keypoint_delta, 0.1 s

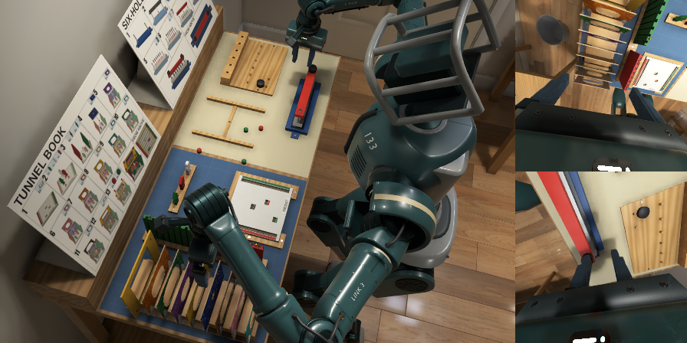R 181 1141 1136, -1 100 -1, -93 0 36, 37. L -54 984 426, 1 100 0, 26 0 97, 110. Base. Camera 2067, 3 84 54, 100 -4 0

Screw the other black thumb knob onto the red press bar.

R472502499503501524495500478 L500500500 B500500500
